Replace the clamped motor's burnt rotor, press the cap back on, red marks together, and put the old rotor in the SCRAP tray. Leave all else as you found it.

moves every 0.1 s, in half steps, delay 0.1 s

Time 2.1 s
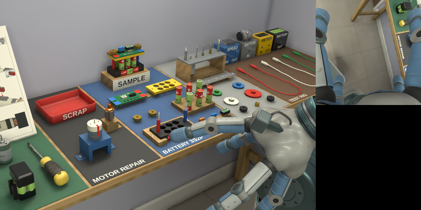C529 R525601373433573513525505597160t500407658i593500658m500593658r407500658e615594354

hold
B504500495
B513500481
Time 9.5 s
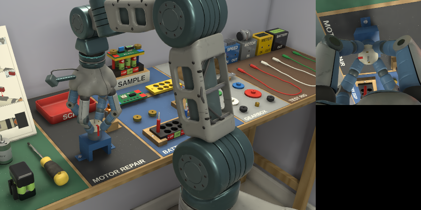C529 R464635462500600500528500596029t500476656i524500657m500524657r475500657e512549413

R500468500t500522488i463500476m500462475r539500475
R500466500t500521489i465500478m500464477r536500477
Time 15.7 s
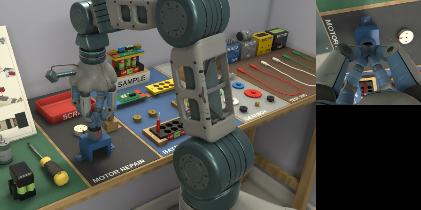C529 R464633462500600500528500596000t500490658i511500659m500510659r489500659e513549413

R500498500t500513492i482500489m500479487r518500489
R500496500t500513492m500478486
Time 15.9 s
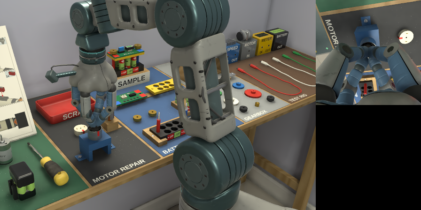C529 R464633462500600500528500596000t500492657i508500657m500508658r492500657e513549413

R500490500
R500484500
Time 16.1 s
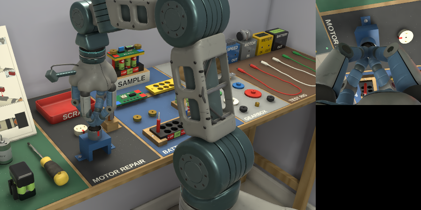C529 R464632462500600500528500596000t500492657i508500657m500508658r492500657e513549413

R500472500
R500462500
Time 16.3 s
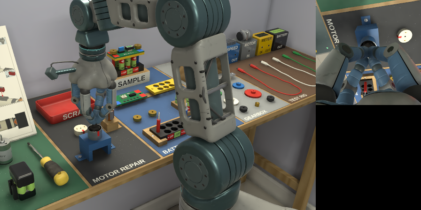C529 R464630462500600500528500596000t500492657i508500657m500508658r492500657e513548413

R500472498
hold
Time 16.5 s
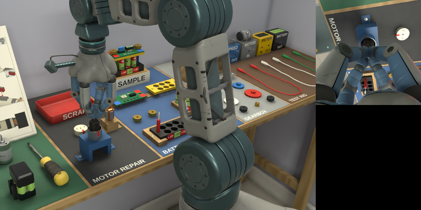C529 R464626462500600500528500596000t500492657i508500657m500508658r492500657e514548412

R500500500
hold
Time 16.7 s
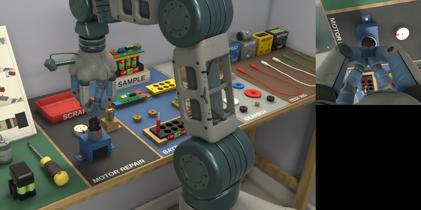C529 R464626462500600500528500596000t500492657i508500657m500508658r492500657e514548412

R500494500
R500470500
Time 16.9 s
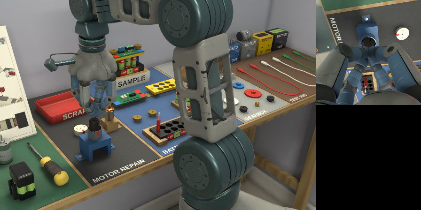C529 R464626462500600500528500596000t500492657i508500657m500508658r492500657e514548412

R500444502504500501500
R494422511516500502500
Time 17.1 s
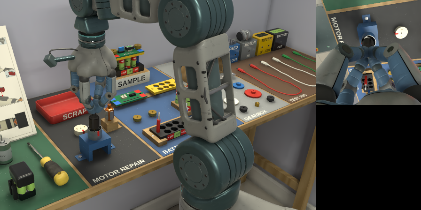C529 R464619463500600501528499596000t500492657i508500657m500508658r492500657e515548411

R487416522528500504500
R474436541533500507500
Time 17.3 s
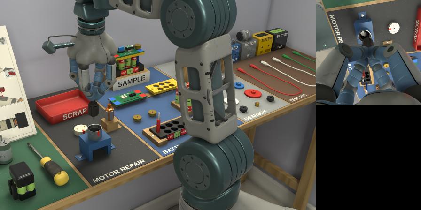C529 R463613465498600507528493596000t500492657i508500657m500508658r492500657e515547410

R462466563536500505500
R453492584536502505500
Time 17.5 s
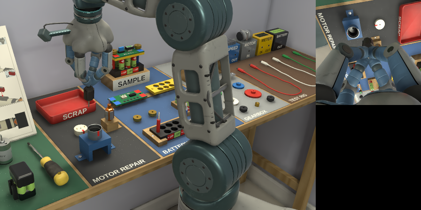C529 R460606470495598519529483594000t500492657i508500657m500508658r492500657e513547408

R446508589534500505500
R448518591534500505500
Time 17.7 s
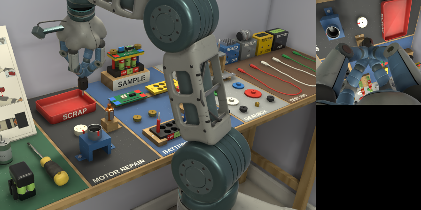C529 R454606479494595531530472591000t500492657i508500657m500508658r492500657e509549409

R448526591536500505500
R448538589533500507500
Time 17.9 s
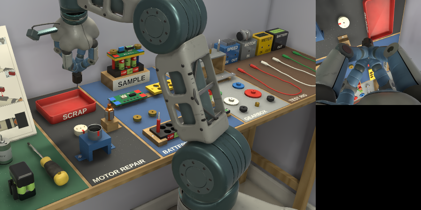C529 R447609492492589545530459586000t500492657i508500657m500508658r492500657e502552414

R453550586529500506500
R458562579519500505500
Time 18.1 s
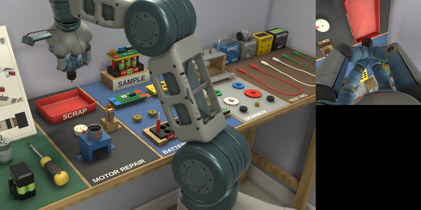C529 R442614501490584554531451582000t500492657i508500657m500508658r492500657e498555417

R460570567
R470564550
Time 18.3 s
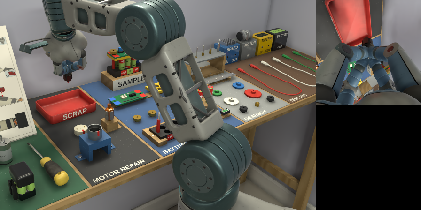C529 R438621508490582556532449580000t500492657i508500657m500508658r492500657e494560422

R481550533
R491528517i483500490m500477485r518500489
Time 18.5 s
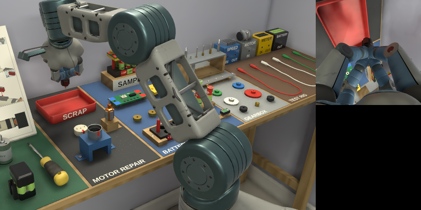C529 R436626512490582556532449580000t500492657i508500657m500508658r492500657e492562424

hold
hold
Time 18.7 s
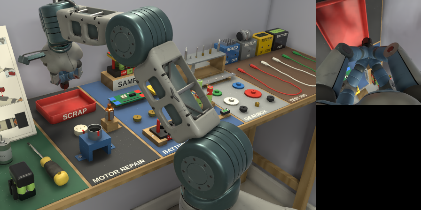C529 R435628513489582557532449580000t500492657i508500657m500508658r492500657e491564426

hold
R500520500
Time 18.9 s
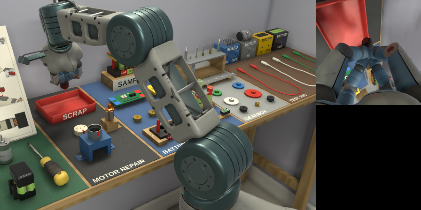C529 R436628513489582557532449580000t500492657i508500657m500508658r492500657e491564426

R500542500
R500548500
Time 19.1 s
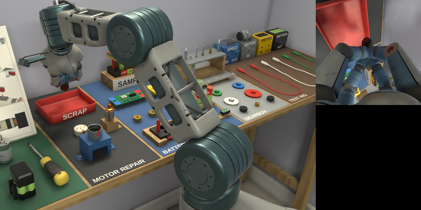C529 R436631513489582557532449580000t500492657i508500657m500508658r492500657e491564426

R500540498
R501530492
